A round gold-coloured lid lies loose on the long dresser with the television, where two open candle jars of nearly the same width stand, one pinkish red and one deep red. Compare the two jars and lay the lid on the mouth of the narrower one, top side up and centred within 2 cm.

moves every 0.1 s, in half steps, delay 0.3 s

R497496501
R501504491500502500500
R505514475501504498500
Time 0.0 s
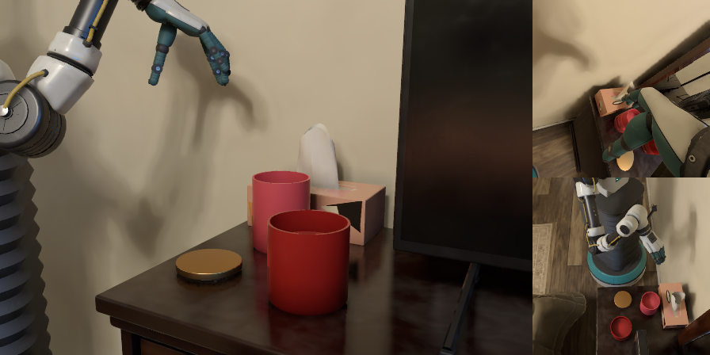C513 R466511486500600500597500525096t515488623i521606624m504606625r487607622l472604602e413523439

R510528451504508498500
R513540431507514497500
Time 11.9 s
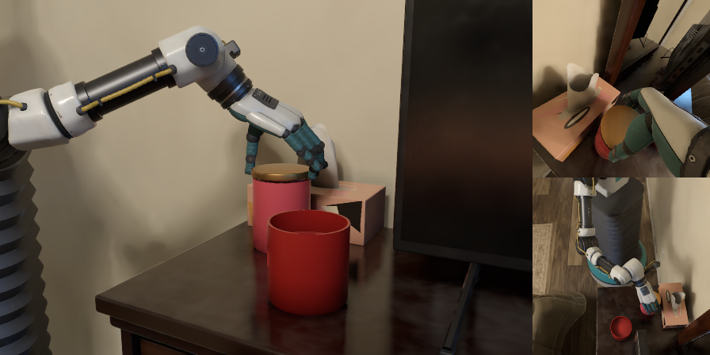C513 R507545461512595528597495475096t505491622i522609623m503597626r487596623l470609599e406524426

hold
hold
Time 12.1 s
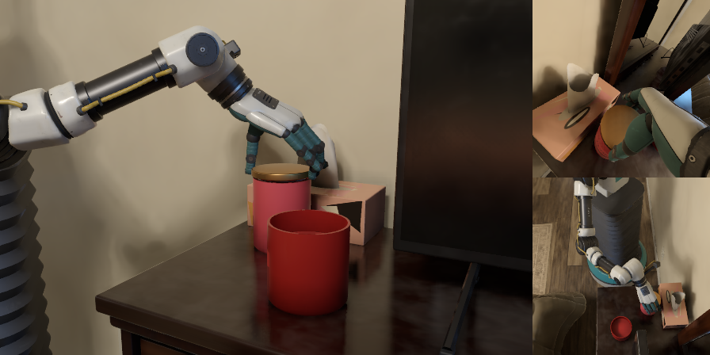C513 R507545461512595528597495475096t505491622i522609623m503598626r487596623l470609599e406524427

hold
hold
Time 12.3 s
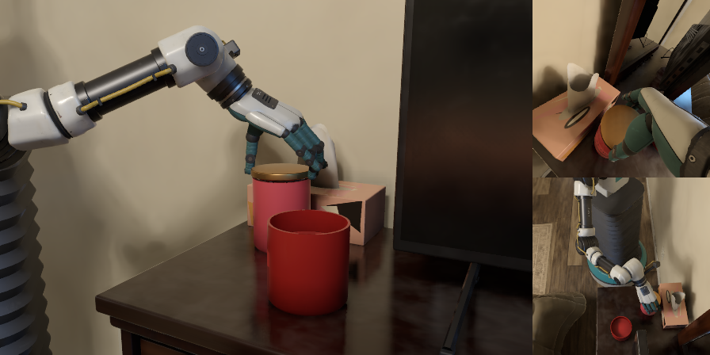C513 R507545461512595528597495475096t505491622i522609623m503598626r487596623l470609599e405524426

hold
Rt505500501m500508500r500506500
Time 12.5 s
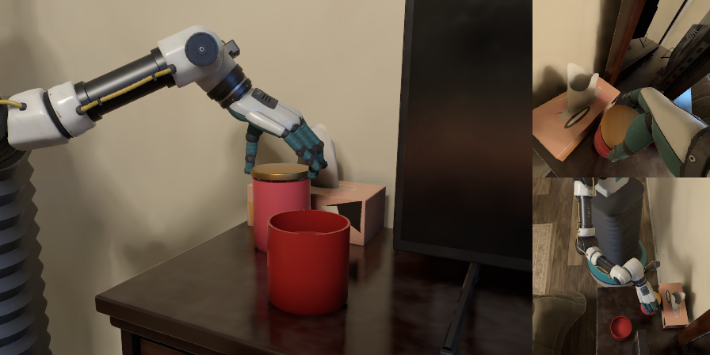C513 R507545461512595528597495475096t505491622i522609623m504598626r487596623l470609599e405524426

Rt514482495m500515498r499513497
Rt513482494m500516497r499515496
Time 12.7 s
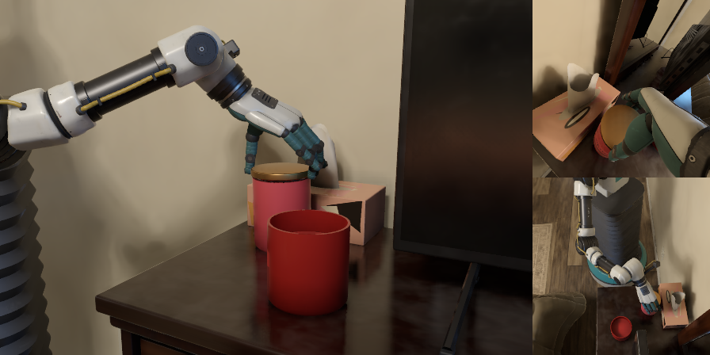C513 R507545461512595528597495475096t505491622i522610623m504598626r487596623l470609599e405524426

Rt508483493i500502499m500513497r499515495
Rt499491495m500503500r500507498
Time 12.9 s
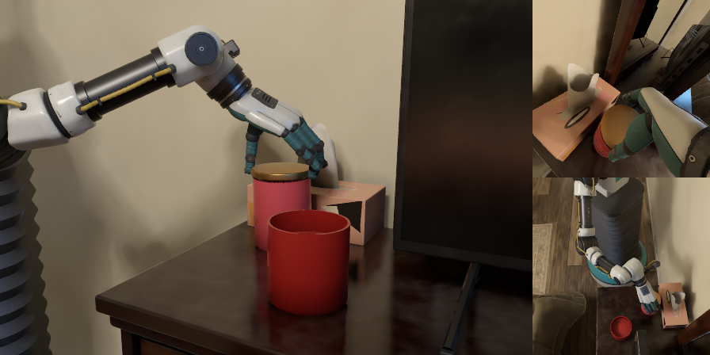C513 R507545461512595528597495476096t506491623i522610623m504600626r487598623l470609599e405524426

Rt497499499m500497501r501502500
R499496502t497503502m500495502r501499501
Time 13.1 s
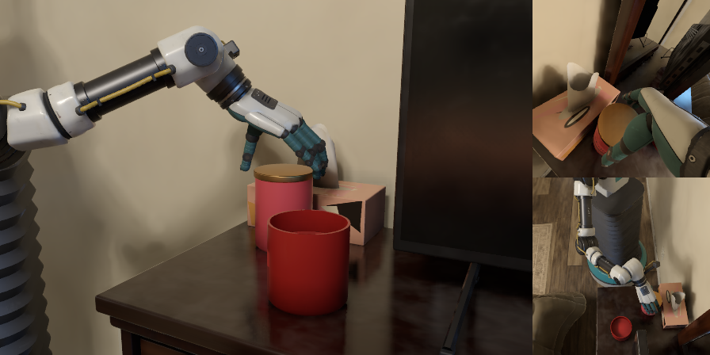C513 R507545461512595528597495475096t517478619i522610623m504612624r486608620l470609599e405524426

Rt499504502
hold
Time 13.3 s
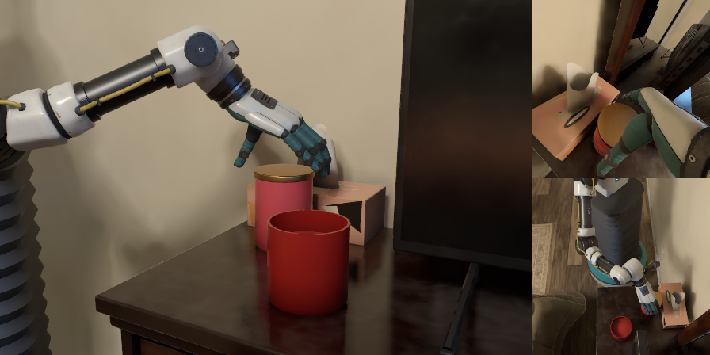C513 R507545461512595528597495475096t518471616i522609623m504617623r486615618l470609599e405524426

hold
R497482501
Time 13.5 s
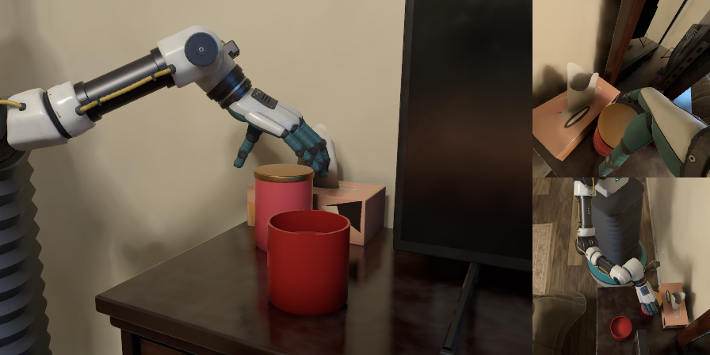C513 R507545461512595528597495475096t516474617i522609623m504613624r487615619l470609599e405524426

R496468502
R493448503
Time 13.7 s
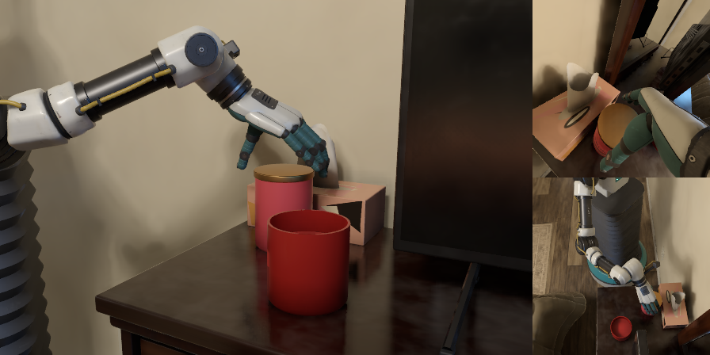C513 R507545461512595528597495475096t516476618i522609623m504612625r487614619l470609599e405524426

R482438502
R456436501
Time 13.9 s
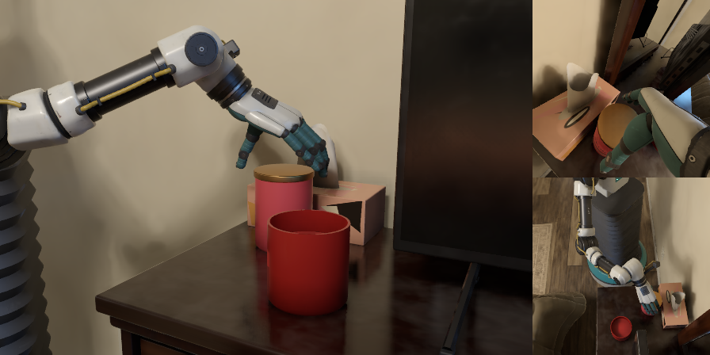C513 R507544461512595528597495475096t516475618i522609623m504612625r487614619l470609599e406524426

R430444503
R418456502
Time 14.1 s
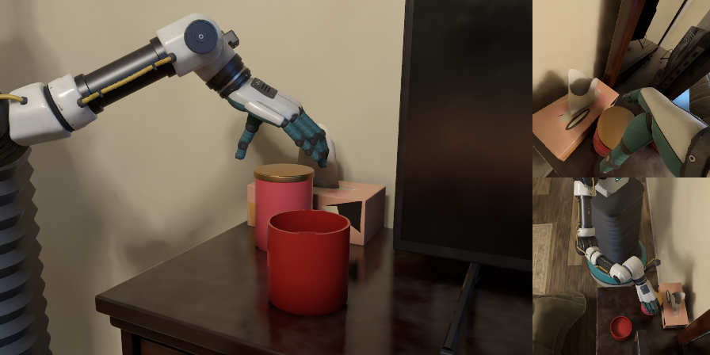C513 R507540461512595528597495475096t516475618i522609623m504612625r487614619l470609599e407522426

R420466503
R433478505
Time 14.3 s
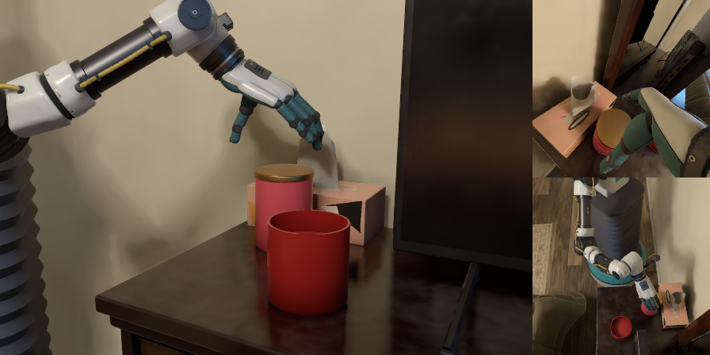C513 R503533461513595528597494475096t516475618i522609623m504612625r487614619l470609599e406521422

R453484504
R476492503
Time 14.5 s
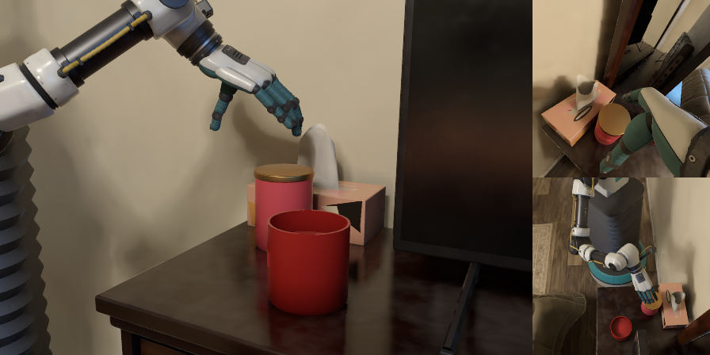C513 R494528461513595528597494475096t516475618i522609623m504612625r487614619l470609599e403519416

hold
hold
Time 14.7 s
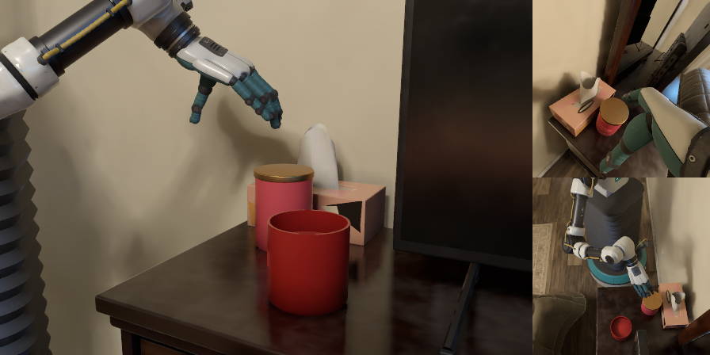C513 R487526461513595528597494475096t516475618i522609623m504612625r487614619l470609599e400517411

R499496502
hold
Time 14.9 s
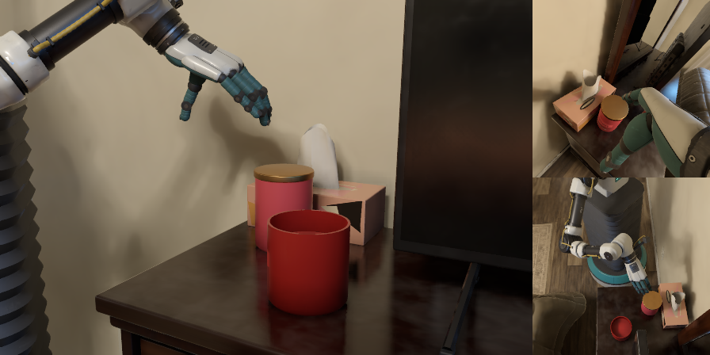C513 R484525461513595528597494475096t516475618i522609623m504612625r487614619l470609599e398516409

hold
hold
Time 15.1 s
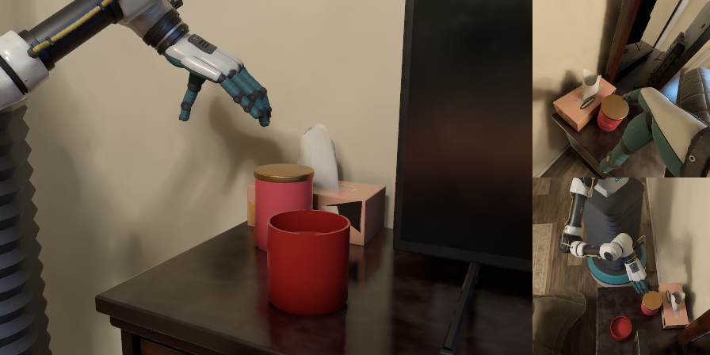C513 R484525461512595528597495475096t516475618i522610623m504612625r487614619l470609599e398516409

hold
hold
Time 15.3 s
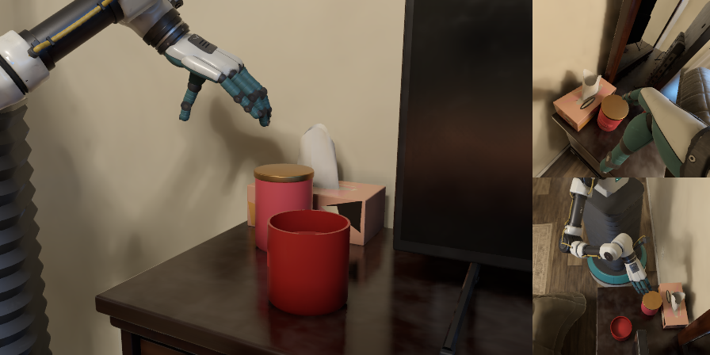C513 R484525461512595528597495475096t516475618i522610623m504612625r487614619l470609599e398516409

hold
hold
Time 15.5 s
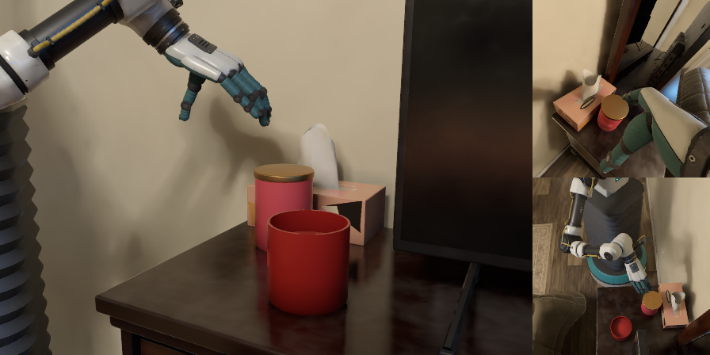C513 R484525461512595528597495475096t516475618i522610623m504612625r487614619l470609599e398515409

hold
hold
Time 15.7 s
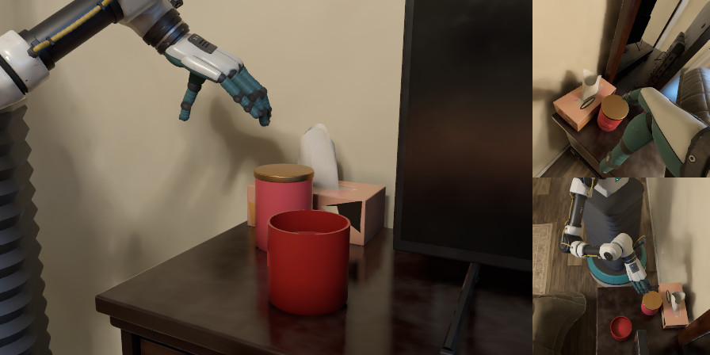C513 R484525461512595528597495475096t516475618i522610623m504612625r487614619l470609599e398515409

hold
hold
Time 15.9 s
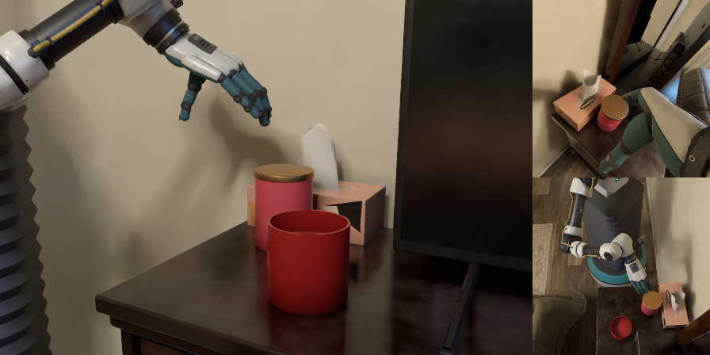C513 R484525461512595528597495475096t516475618i522610623m504612625r487614619l470609599e398515409

done
